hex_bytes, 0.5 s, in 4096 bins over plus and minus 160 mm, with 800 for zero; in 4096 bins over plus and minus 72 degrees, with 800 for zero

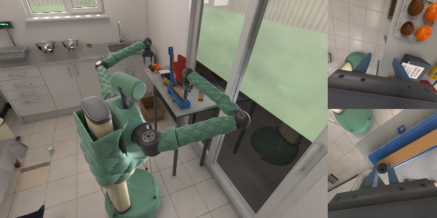R 190 783 1192, 0 100 0, -7 0 100, 25. L -155 721 1742, 0 100 0, 93 0 37, 60. Base. Camera 885, 1 61 79, 100 -2 0

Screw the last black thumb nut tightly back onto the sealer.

8078097FA808800ACBA1D80280280280080080073B800800800
